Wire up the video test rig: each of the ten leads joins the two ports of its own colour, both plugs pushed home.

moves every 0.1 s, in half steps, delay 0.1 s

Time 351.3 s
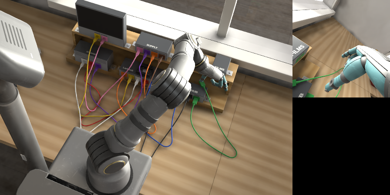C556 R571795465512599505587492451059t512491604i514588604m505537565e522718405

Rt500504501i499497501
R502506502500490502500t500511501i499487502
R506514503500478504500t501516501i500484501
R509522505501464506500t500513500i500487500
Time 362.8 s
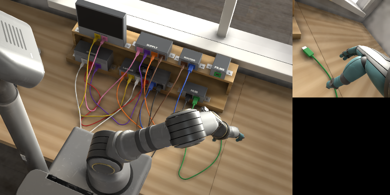C556 R584827428494599512599504512067t513500605i520579606m505581605e531719376

R497466571500502500500t500512500i500489500m500488501
R495466571497512492500t500513500i500489500m500488501
R494488561495518488500t500512500i500489500m500488500
R495514547495516490500t500500499i500499500m500497500
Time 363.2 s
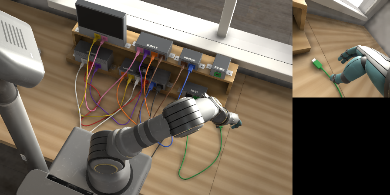C556 R583821440495599513599504510039t513515605i520566606m505567606e529718383

R497534528495510494500t501514497i499492499m500492498
R499538514t500501500i500497500m500497500
R500526504500502498500t500502501i500495500m500495500
Rt501512497i499492498m500492498
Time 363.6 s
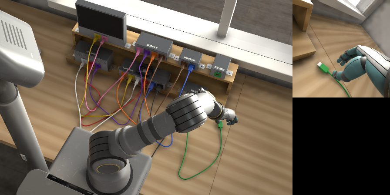C556 R583827445499599510600500504025t513522604i520559605m505560605e532722389

R500502500t504532486i498482494m499483493
Rt500498500i500501500m500500501
Rm500506502
hold
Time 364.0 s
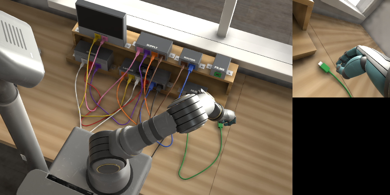C556 R583828445500599511600500503004t514535600i519551604m505552603e533723389

hold
R501516508500504500500
R504532516500508500500
R504546518500508500500
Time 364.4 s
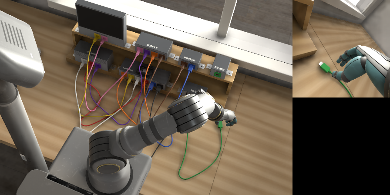C556 R583830446500599511600500501025t513521604i520558605m505559605e534725391

R503548514500506500500
R501542506
R500532502
R500518500
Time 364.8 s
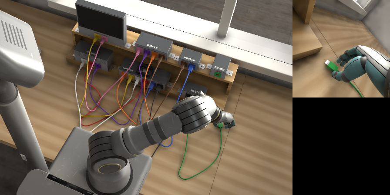C556 R584837447500599511600500498025t513521604i520558605m505559605e537731393

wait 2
Rm500500501
Rt500505500i500496500m500496501
hold
Ri500496500m500495500
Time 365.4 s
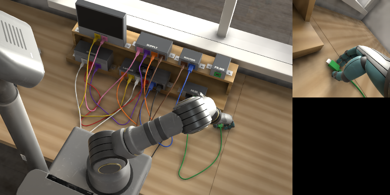C556 R584839447500599511600500498021t513523604i520556605m505557605e538732394

Rt500504500i500496500m500495500
Rt500503500i500496500m500495500
Rt500503500i500497500m500495500
Rt500498500i500501500m500495500
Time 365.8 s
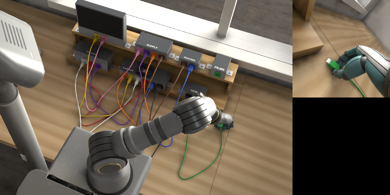C556 R584839447500599511600500498014t513526604i520553605m505552605e538732394

Rm500495500
Rm500495500
Rm500495500
Rm500495500
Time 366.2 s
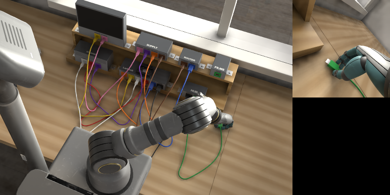C556 R584839447500599511600500498014t513524605i520554605m505547605e538732394

Rt500509498i500496499m500497498
Rt501518495i499492498m499495497
Rt502524491i498489496m499491494
Rt502522492
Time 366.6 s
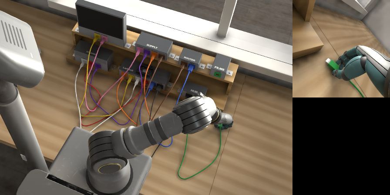C556 R583839447500599511600500498010t513526604i520552605m505545605e538732394

R500502500i499490497
hold
hold
hold
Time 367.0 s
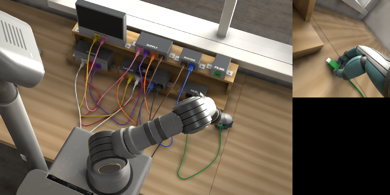C556 R583839447500599511600500498009t514527604i520551605m505545605e538732394

R500486502
R496466504500502500500
R491438509500506500500
R481422512498512500500
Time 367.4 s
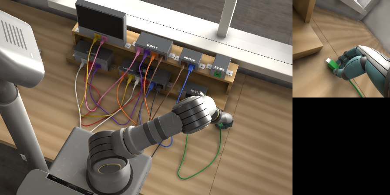C556 R583837448500599511600500498009t514527604i520551605m505545605e537731393

R474410521498518500500e464448500
R467408527498520500500e464452502
R461410532500522498500
R457412534500524498500
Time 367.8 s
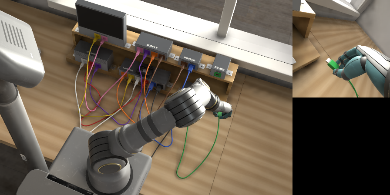C556 R578819451502599510599499487009t514527604i520551605m505545605e529719394

R457420536500524498500
R459428536500522500500
R469448535500518500500
R481466530500514500500
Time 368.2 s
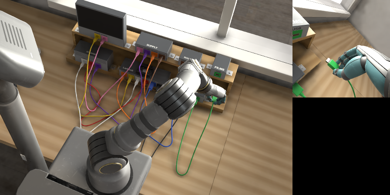C556 R571805458504599510596498473009t514527604i520551605m505545605e523714397

R490486519
R497494508
hold
hold
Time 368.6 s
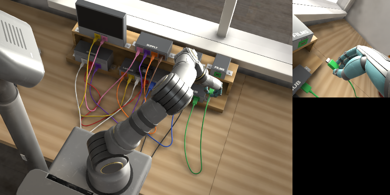C556 R569802461505599510595498468009t514527604i520551605m505545605e523715398

hold
R508508515
R513516531500500498500e520530522
R519522546
R521524552
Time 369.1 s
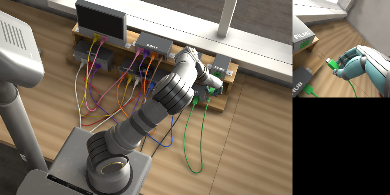C556 R570803463505599510595498468009t514527604i520551605m505545605e524717400

R521518552
R519512550
R516504541
R511502531
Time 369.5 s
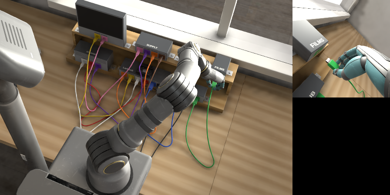C556 R574807474506599509595498468009t514527604i520551605m505545605e528726408

R508500517
hold
hold
hold
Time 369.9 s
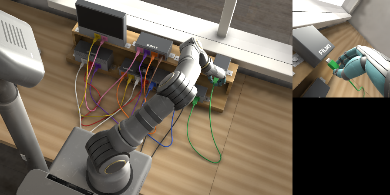C556 R575807477506599510595498468009t514527604i520551605m505545605e528727410

R501498506
R501498510
R501498514
R503498512
R503498512
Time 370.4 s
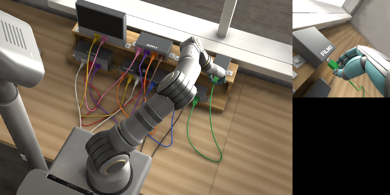C556 R575807478506599510595498468009t514527604i520551605m505545605e528728411

R503498512
R501500512
hold
hold
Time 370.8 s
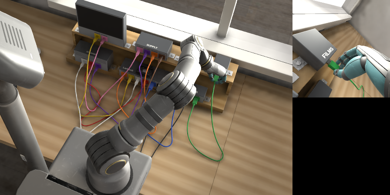C556 R576807479506599509595497468008t511527604i520551605m505546605e528729412

hold
R498500504
R498500500
hold
hold
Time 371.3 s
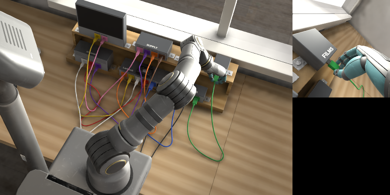C556 R576807479506599509595497468008t512527604i520551605m505546605e528729412

hold
hold
R502498502
R504498502
R506498501
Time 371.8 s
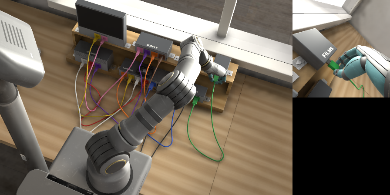C556 R576807479506599509595497468009t512527604i520551605m505546605e528729412

R506500501
hold
Rt504522492i498490497m499488495
hold
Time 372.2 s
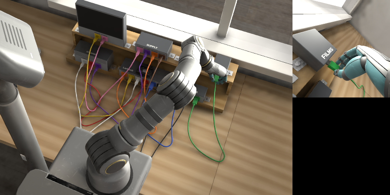C556 R577807479506599509595497468008t511527604i520551605m505546605e528729412

hold
hold
Ri498489496
R500500500500502500500
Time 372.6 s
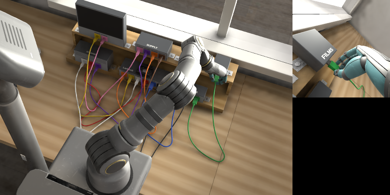C556 R577807479506599510595497468008t511527604i520551606m503546606e528729412

R500498500498504500500
R500498500498508500500
R500498500496508500500
R500498500496510500500
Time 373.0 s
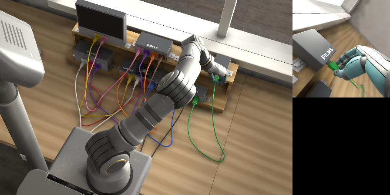C556 R577807479506599509594497465008t511527604i519551606m503545606e528729412

R500498502496510502500
R498498502496510502500
hold
hold
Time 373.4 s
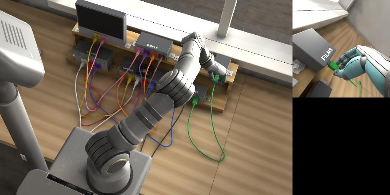C556 R576807479505600505592497460008t511527604i519551606m503545606e527731415

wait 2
R502500504500502500500
hold
R503498506498504500500
hold
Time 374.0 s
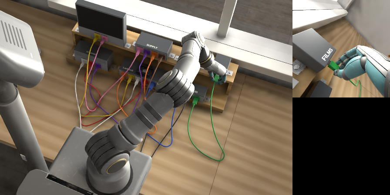C556 R576807479505600505591497459008t511527604i519551606m503545606e527732416

hold
R500500504
hold
hold
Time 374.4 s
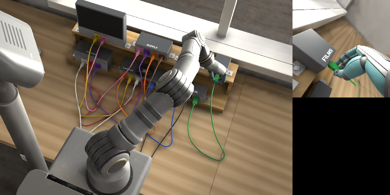C556 R576806479505600504591497458008t510527604i519550606m503545606e527732416

R501500506500502500500
R499500508500504500500
R499500508502506500500
R499500510
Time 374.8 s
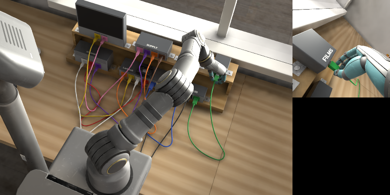C556 R576806479505600504590497456008t510527604i519551606m503545606e527733417

R499500512500504500500
R499500512500502500500
hold
R501500510
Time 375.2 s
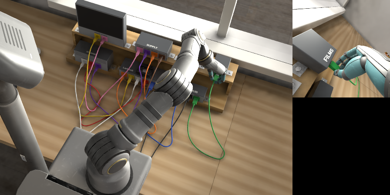C556 R576806480505600504589497454008t510527604i519551606m503545606e526734418

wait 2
R503500512
R504500516
R504500518e503514506
R504500520
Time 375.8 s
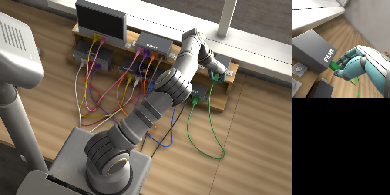C556 R576806480505600503589497454008t510527604i519551606m503545606e526734418

hold
hold
hold
R502502520
R502502524
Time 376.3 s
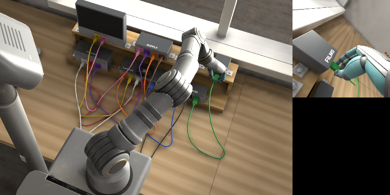C556 R576806481505600503589497454008t509527604i519551606m503546606e527736419

R505500526
R505500528
hold
hold
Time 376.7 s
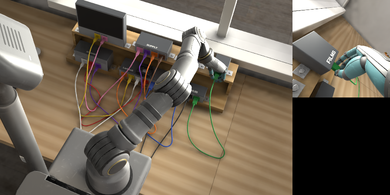C556 R577806482505600503588497453008t508528604i519551606m502546606e526738420

hold
hold
R501500510502500500500t509534482i498481492m501480488
R500500500500500500500t510540475i497477489m501477485
R500500498t508531484i497484493m501483489
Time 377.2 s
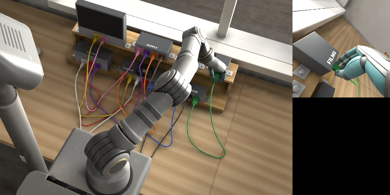C556 R577806482505600502588496453007t509528604i522550606m504546606e526737420

Rt505512496i498496498m500499497
Rt503496500i500505499m501509499
Rt503494501i500505500m501510500
Rt503493501i499505500m501510500
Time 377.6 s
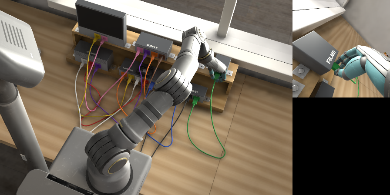C556 R576807481505600502588496453010t510528604i521553605m505549605e526736419

Rm501508500
Rt500498500i499501500m500503500
R498498498i500499500m500499500
R495486490t500501500
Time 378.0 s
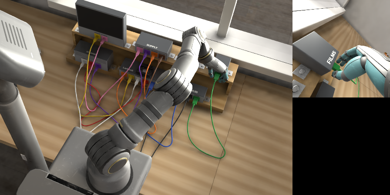C556 R577806482505600503588496454024t513522605i520557605m506559605e526736419

R492474479
R488462463
R483458451
R478458442
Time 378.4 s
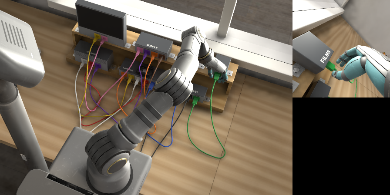C556 R575803478505600503589496454021t513522605i520556605m505557605e526731416

R476462440e493444446
R481470448
R486478459
R492488477
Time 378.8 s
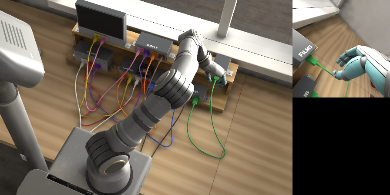C556 R571795467506600503589496454021t513523605i520556605m505557605e524719405

hold
hold
hold
R497482490t500497500i500503500m500502500
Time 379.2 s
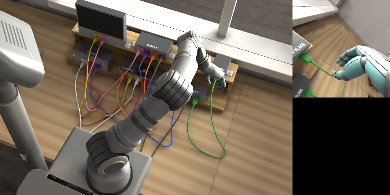C556 R570794465505600503588496454021t513523605i520556605m505557605e524718404

R492462477t500492500i500508500m500508500
R486440463500500502500t500486500i500514500m500513500
R483430455t500485500i500514500m500514500
R483424453500500502500
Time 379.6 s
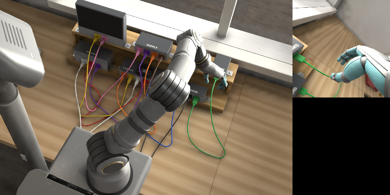C556 R568787461505600503589497454040t513513605i520566606m506566605e521714400

R483426453500500502500e453454452
R484436461e458464460
R489448469i500501500
R494470480
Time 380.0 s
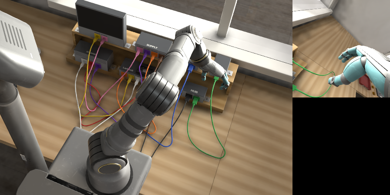C556 R565775453504600504589498454055t513505605i520573605m506573605e513705392

R497486492
hold
hold
hold
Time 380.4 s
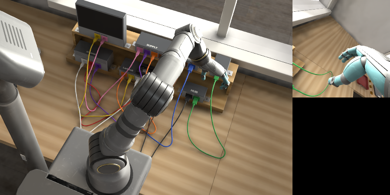C556 R565772451504600503589498454055t513505605i520573605m506573605e509703390

hold
hold
hold
hold
